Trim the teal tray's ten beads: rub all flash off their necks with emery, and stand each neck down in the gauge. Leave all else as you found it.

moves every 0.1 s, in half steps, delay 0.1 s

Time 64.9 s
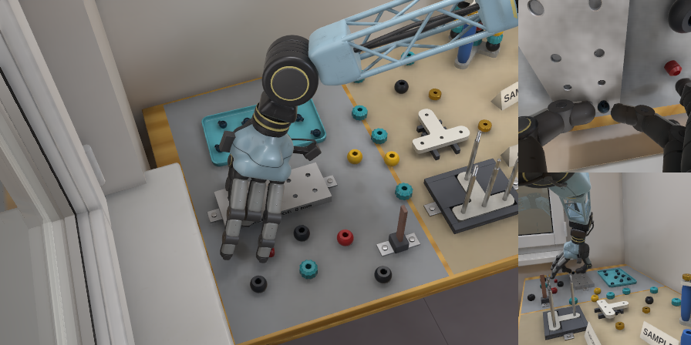C551 R476725413462589476520483403017t500477659i530595676m500517661r470594677e613627422

R501480499t500503499i500517491r500517491
R500488500i500517490m500500499r500521487
Ri500516489r500516489
Ri500513490r500514490
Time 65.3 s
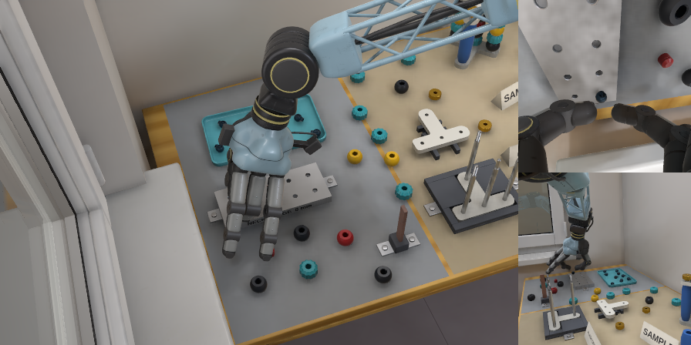C551 R476722413462589476520483403015t500479658i530614666m500518660r470615665e613625421

Ri500510491r500509493
Rr500505496
Ri500505496
R501498501i500505496r500502499
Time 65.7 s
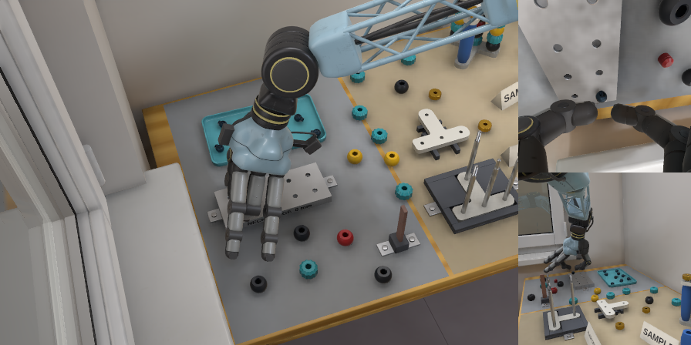C551 R476722413462589476520483403015t500480658i530619662m500517660r470624658e613625421

R509492519502504496500
R519488539502508490500i500504497
R532488568502514482500
R543494593504520475500e486470491
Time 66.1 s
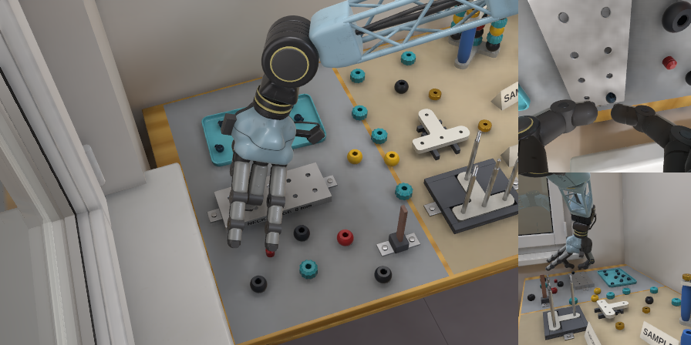C551 R481720421467592479513483402015t500480658i530625657m500517660r470624658e613621420

R550496606506522471500e479474492
R554502610504524469500
R552510612502524469500
R552516612500524467500
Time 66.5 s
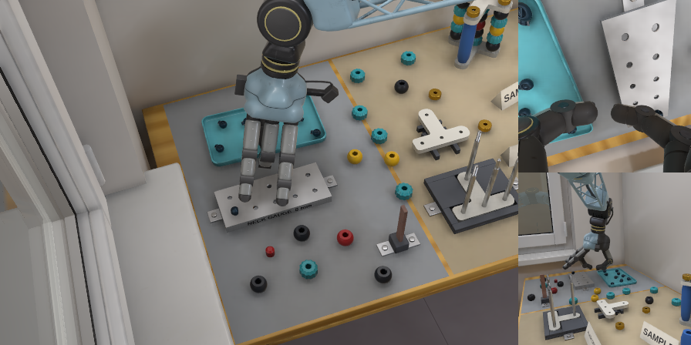C551 R491720442482597485495484401015t500480658i530624658m500517660r470624658e609618419

R550520606499522469500e446518503
R545520597499520472500e447528504
R534518574500516479500e456528505
R523512549501510486500
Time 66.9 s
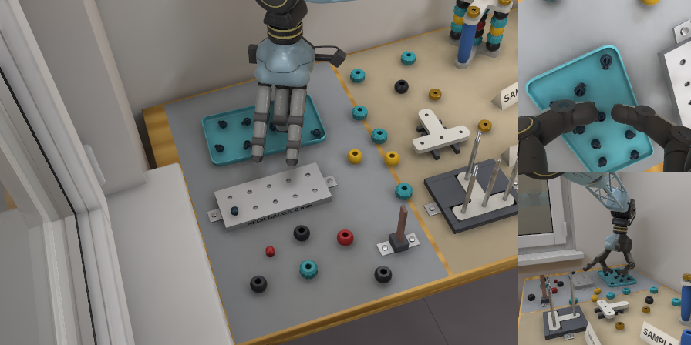C551 R501724463499599484477484404015t500480658i530624658m500517660r470624658e599621420

R511506525502506490500
hold
hold
hold
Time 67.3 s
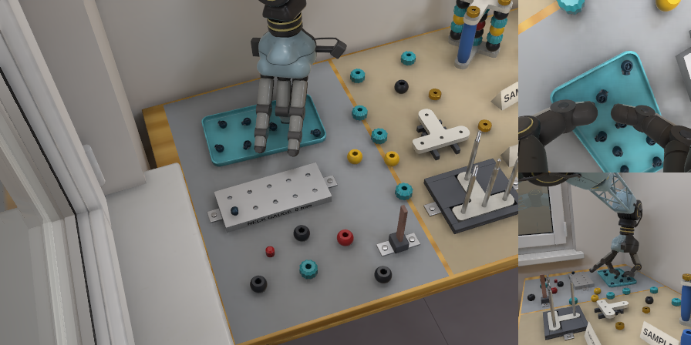C551 R503725468504599484472486405015t500480658i530624658m500517660r470624658e595624420

hold
R506508500498500491500
R510518499495500486500
R504522499496500487500
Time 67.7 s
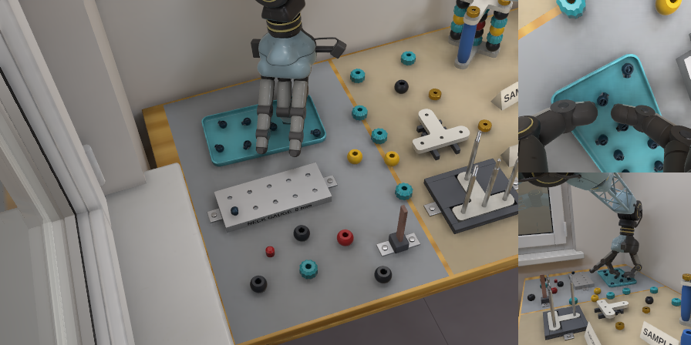C551 R504727468509598483471486405015t500480658i530624658m500517660r470624658e591626420

R503520500
hold
hold
hold
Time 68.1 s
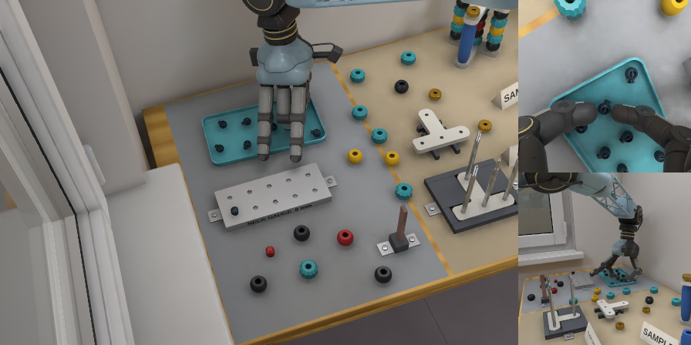C551 R505730468512598482471486405015t500480658i530624658m500517660r470624658e589627420

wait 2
Rt500503500m500497500
Rt500505500m500495500
hold
Rt500504500m500495500
Rt500500499m500499499
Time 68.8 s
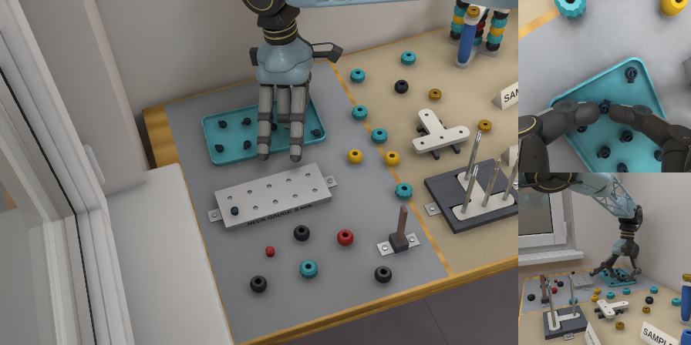C551 R505729468512598482471486405008t500483658i530624658m500514660r470624658e589627420

Rt500500499i500498501m500497498r500498501
Ri500496503r500496503
Rt500502499i500495504m500496499r500495504
R500494500
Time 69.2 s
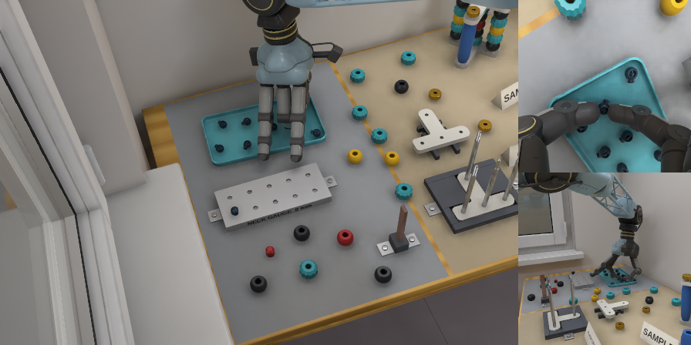C551 R505729468512598482471486405008t500482658i530618663m500514660r470618663e589627420

R500484500i500501499m500497499r500501499
R500478500
R501478499
R501484499
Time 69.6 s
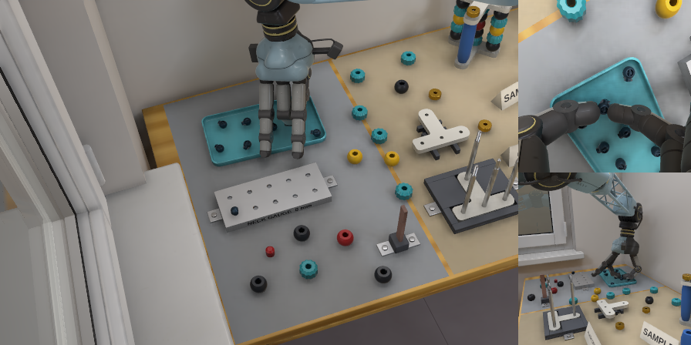C551 R505727468512598482471486405008t500482658i530614666m500513660r470614666e589625420

R500492500
hold
hold
hold
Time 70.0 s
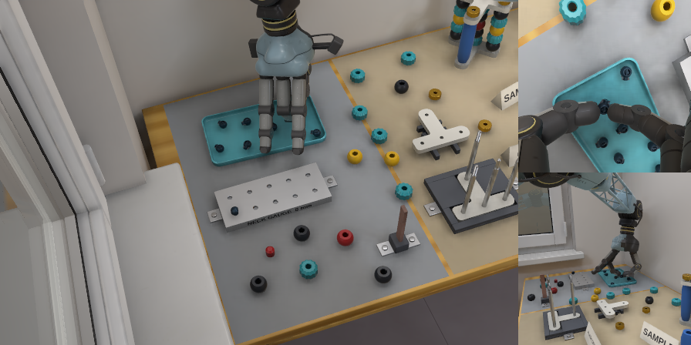C551 R505725468512598482471486405008t500482658i530613666m500513660r470613666e590624419

R502496487501516504500
R504492475505534509500e555472499
R510486464511552515500
R509486457513562518500
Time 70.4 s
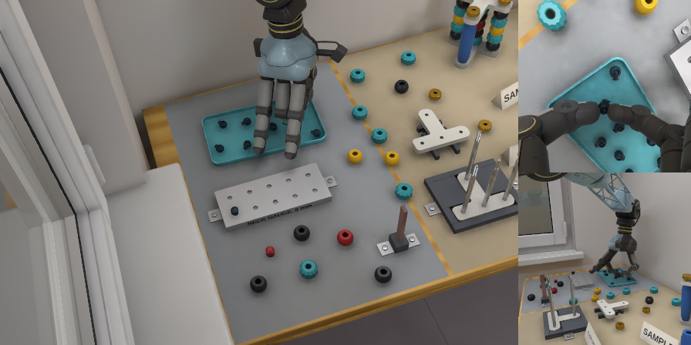C551 R505724464505599484456488411008t500482658i530613666m500513660r470613667e594621419

R508486452515566516500
R507488454516564515500
R508492455516560512500e530414462
R506492456517556509500e508418458
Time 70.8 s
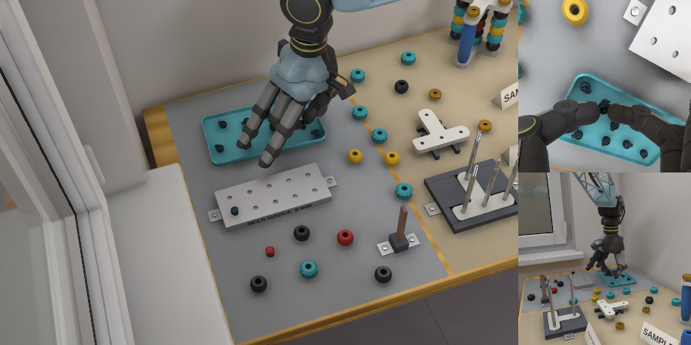C551 R506721454488599500418490444008t500482658i530613666m500513660r470613667e609600412

R505494461517552507500
R503496462515550505500
R503498465515548505500
R503502465515546502500
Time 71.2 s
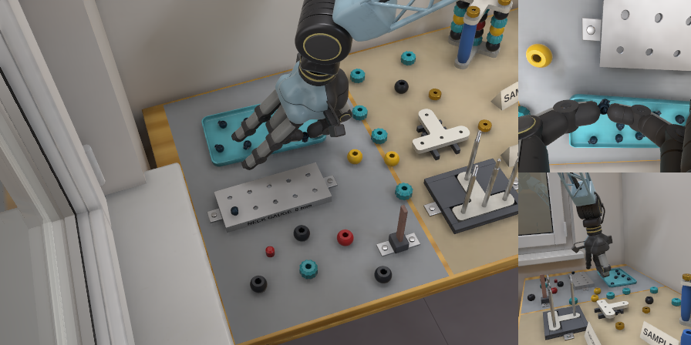C551 R507721446487598517403491477008t500482658i530613666m500513660r470613667e601583401

R502502463516546499500
R500502465516548497500e418452442
R502502466517548495500
R502504466516548494500
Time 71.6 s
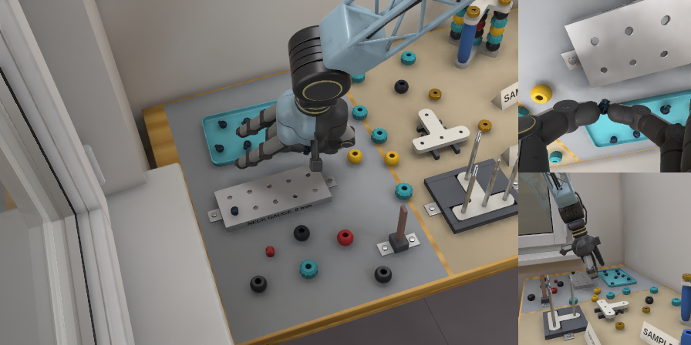C551 R508721440495595529401492507008t500482658i530613666m500513660r470613667e589573391

R500504465516548494500
R501508472513540494500
R501516480510528493500
R502514490504516496500
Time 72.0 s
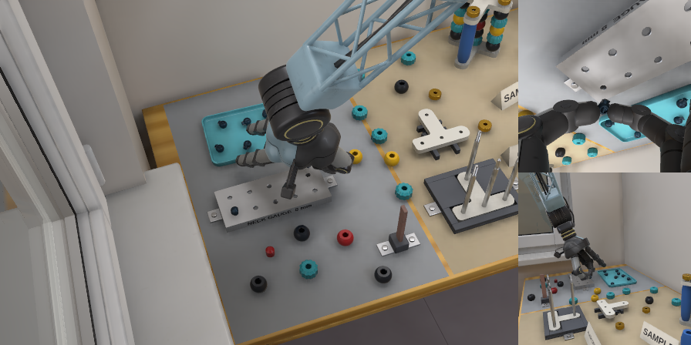C551 R508723434509592539407494537008t500482658i530613666m500513660r470613667e573570382

R500508494
hold
hold
R500508500500494500500
